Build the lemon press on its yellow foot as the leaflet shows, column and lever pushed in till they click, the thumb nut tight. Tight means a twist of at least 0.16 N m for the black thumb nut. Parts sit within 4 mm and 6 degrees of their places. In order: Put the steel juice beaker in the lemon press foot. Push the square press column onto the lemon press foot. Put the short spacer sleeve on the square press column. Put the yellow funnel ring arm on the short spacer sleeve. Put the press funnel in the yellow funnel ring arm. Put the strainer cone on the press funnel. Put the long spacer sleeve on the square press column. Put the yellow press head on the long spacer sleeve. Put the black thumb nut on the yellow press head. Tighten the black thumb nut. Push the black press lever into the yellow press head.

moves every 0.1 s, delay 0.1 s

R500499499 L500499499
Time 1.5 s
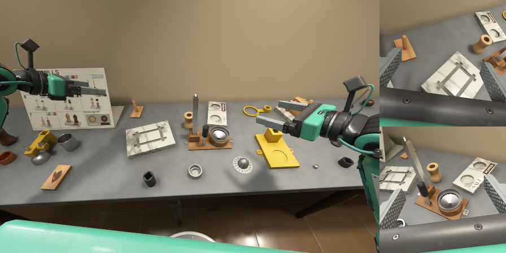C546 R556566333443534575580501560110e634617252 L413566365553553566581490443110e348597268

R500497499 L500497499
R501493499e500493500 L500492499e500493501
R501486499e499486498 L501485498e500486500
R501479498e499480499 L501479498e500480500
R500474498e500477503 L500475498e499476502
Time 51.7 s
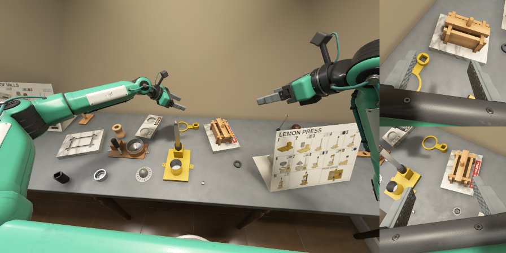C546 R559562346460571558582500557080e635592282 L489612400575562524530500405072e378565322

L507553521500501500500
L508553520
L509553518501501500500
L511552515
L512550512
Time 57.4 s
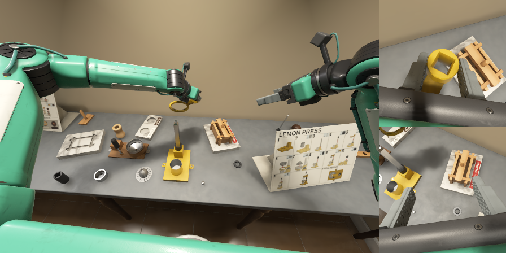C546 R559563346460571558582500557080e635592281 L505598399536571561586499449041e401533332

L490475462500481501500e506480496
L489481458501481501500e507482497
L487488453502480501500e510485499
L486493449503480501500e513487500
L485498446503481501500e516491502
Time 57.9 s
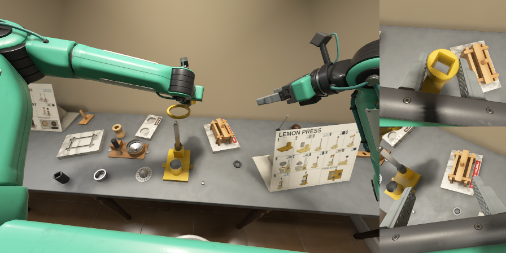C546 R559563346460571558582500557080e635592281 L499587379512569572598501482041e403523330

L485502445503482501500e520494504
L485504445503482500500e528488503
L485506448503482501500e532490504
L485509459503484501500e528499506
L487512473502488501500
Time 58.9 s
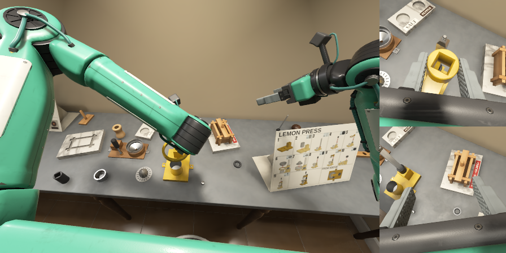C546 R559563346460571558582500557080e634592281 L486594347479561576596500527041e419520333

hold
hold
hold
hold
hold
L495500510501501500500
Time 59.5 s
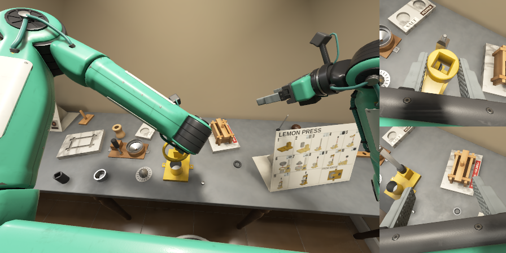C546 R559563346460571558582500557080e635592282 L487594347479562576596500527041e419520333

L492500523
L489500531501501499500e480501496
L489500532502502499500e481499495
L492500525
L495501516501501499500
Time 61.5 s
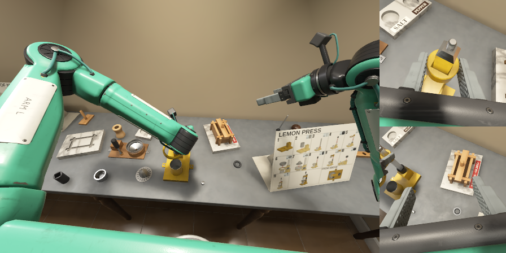C546 R559563346460571558582500557080e635592282 L482620364481559578597499524041e415535337

L498538499e509529505
L498535499e508526504
L498525499e506520502
L498515499e505512501
L498510499e502507501
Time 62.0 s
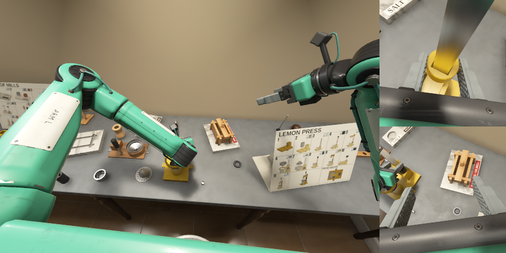C546 R559562346460571558582500557080e634592282 L482637364481559578597499524041e419549339

Re499500501 L498507499
hold
L498501499
hold
hold
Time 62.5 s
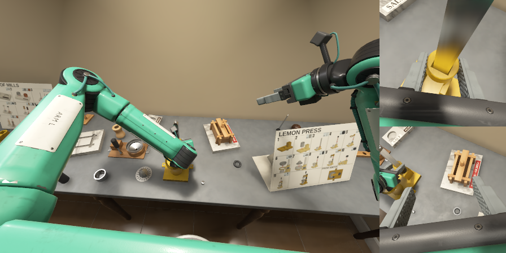C546 R559562346460570558582500557080e634592282 L482640364481559579597499524041e420552340

L499499499500500500500
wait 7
L499499499500500500523
hold
hold
hold
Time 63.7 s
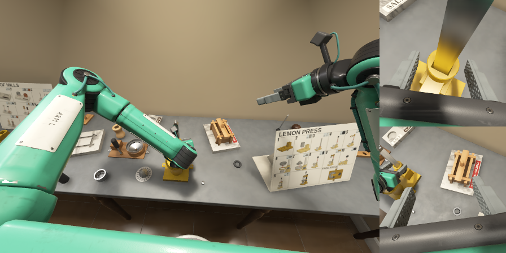C546 R559562346460571558582500557080e635592282 L482640364481559579597499524064e420551340

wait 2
L502493488
L504485477
L506476470500501500500
L506470469499503500503e502482500
L503463478497508500500e491469496
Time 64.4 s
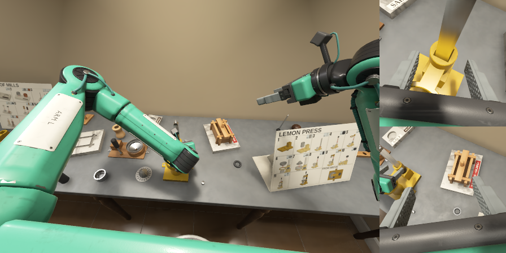C546 R559562346460571558582500557080e635592282 L484634356482559579597499523064e421550340

L499458490496513501500e476460491
L495455498495516502500e463456485
L494453501494518502504e456454479
L494454502494519501500e453456473
L495453501494519501500e452459468
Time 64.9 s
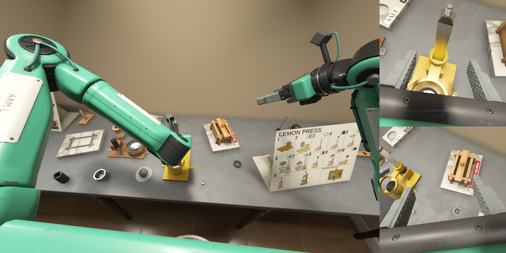C546 R559562346460571558582500557080e634592282 L484612350499565576600503499071e408529333

L495453501494519502500e452466465
L494453501494519502504e453472462
L491456501494519501500e454479461
L488458502495519500500e456485460
L484462502496519500500e457493460
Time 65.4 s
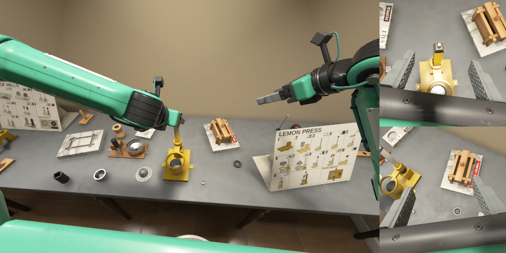C546 R559562346460570558582500557080e635592282 L480588352521574564593505465075e383511315

L481465502497520500503e459502461
L477469502498520500500e460511464
L473472503499520499500e462518466
L469476502500520498500
L466480502501519498500
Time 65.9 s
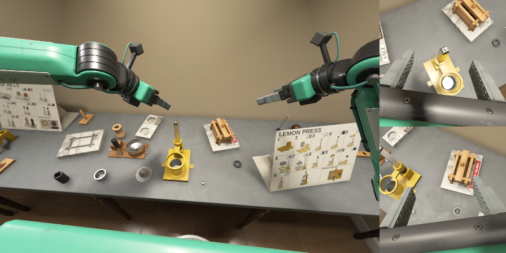C546 R559562346460570558582500557080e635592282 L470570354541577549575502434078e360513294

L463485502501519497500
L460489503502520497503
L457493503502519496500
L457496502502518496500
L465498501502514497500e489519483
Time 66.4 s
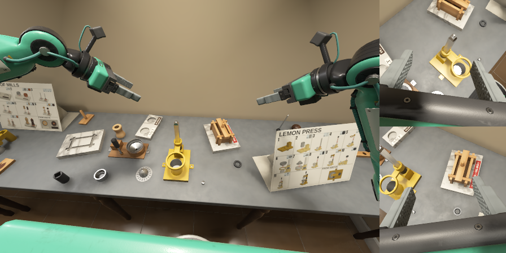C546 R559562346460571558582500557080e635592282 L449563356560573532547499412081e344533278

L475499501502510498500e494509489
L489499500502505499500
L498499499
L501499499
hold
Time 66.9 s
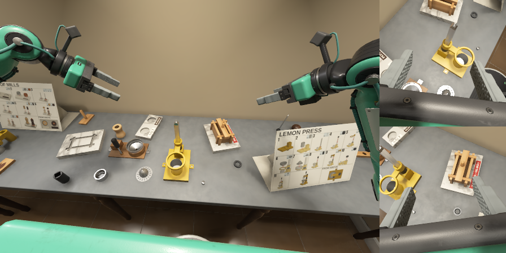C546 R559562346460571558582500557080e635592282 L438563357567570524533500406081e341539273

hold
hold
L501499498
L502499498
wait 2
L501499499
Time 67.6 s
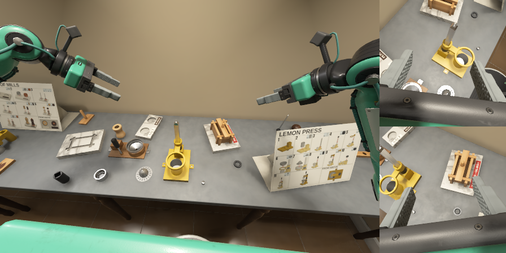C546 R559562346460571558582500557080e635592282 L438563357567570524533500406081e341539273

hold
B499502499
B497508496
B494517491
B491526485
B488534480
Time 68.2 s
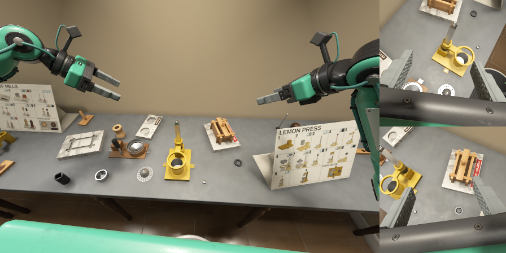C546 R559563346459570558582500557080e635592283 L438563356567571524533500406081e341539272

B485542476
B483549473
B481554470
B480559467
B479563464
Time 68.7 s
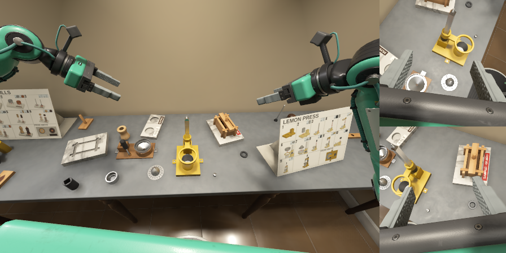C546 R559562346460571558582500557080e637592285 L438563357567571524533500406081e343539272

B478566463
B477567463
B477567463
B478565464
B479562465
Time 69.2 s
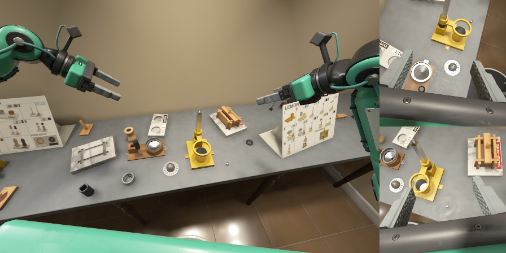C546 R559562346460571558582500557080e638592285 L438563357567570524533500406081e344539272

B481557468
B482552471
B484546474
B486539478
B489530483
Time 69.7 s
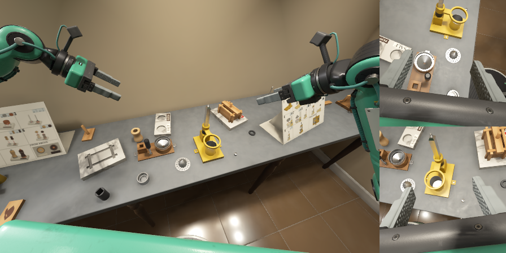C546 R559562346460571558582500557080e637592284 L438563357567570524533500406081e343539273

B492522488
B496513492
hold
hold
hold
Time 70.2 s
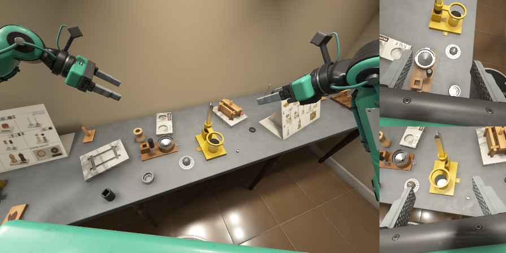C546 R560562346460571558582500557080e636592282 L439563357567570524533500406081e342538273

hold
L498499497500500500500
L499499498
hold
hold
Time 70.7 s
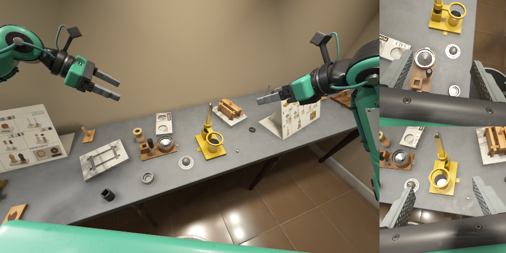C546 R559562346460571558582500557080e635592282 L438563357567571524533500406081e341539273

hold
hold
R491507501500499500500
R480516504500497500505
R470525508500495499500
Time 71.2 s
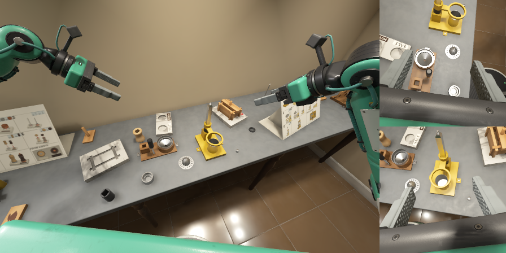C546 R556565347459571558582500558080e634592283 L438563357567571524533500406081e341539273

R464531510499494499508
R460534510499494499500
R460533509500494499503
R460533509500494500500
R460534510500494500503
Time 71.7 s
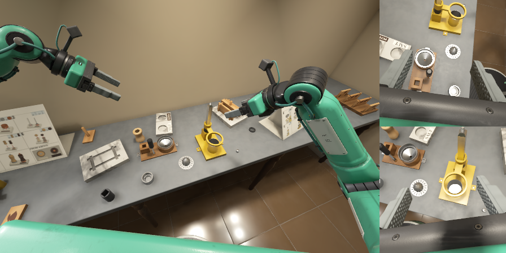C546 R537582353455572552575499566091e624601289 L438563357567571524533500406081e341539273

R461534510500494499500
R461534510499494499503
R460534510499494500500e470519508
R460533510500494500503
R461533509500494499500
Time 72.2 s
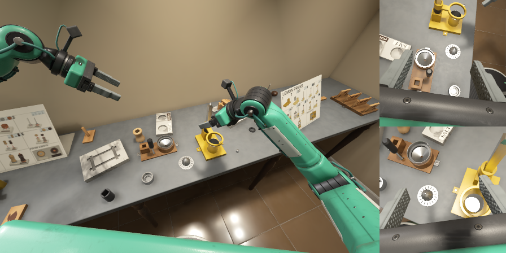C546 R515600359450573545567500574100e610611294 L438563357567571524533500406081e341539273

R461534509500494499503
R462533510500494500500
R462533510499494500503
R461534510499494499500
R462534510500494499500
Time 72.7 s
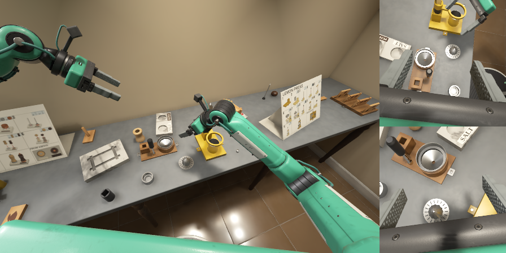C546 R494619365446575538558500581106e595618298 L438563356567571524533500406081e341539273

R463534510500494500500
R464536510500495500504
R468537510500496500500
R474537509500497500500
R483531507e479508498
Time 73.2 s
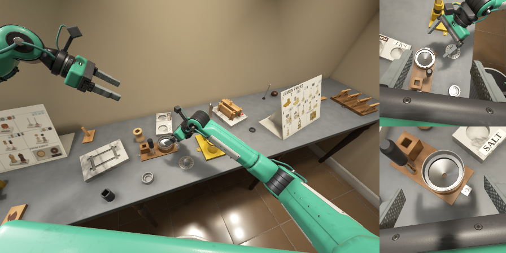C546 R474639372443576532550500587110e579621301 L438563356567571524533500406081e342539273

R490522505e485507497
R496510502500500500500
R500502500
hold
hold
hold
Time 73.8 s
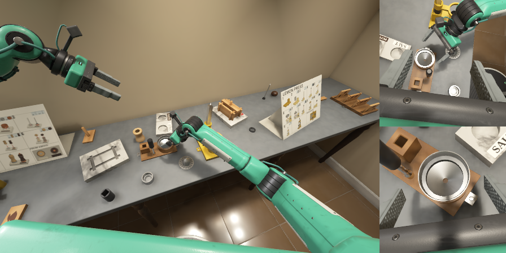C546 R470647374443576532549500587110e573623300 L438563356567571524533500406081e342539273

hold
R502499499
R503498499
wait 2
R501499499
hold
R497503501
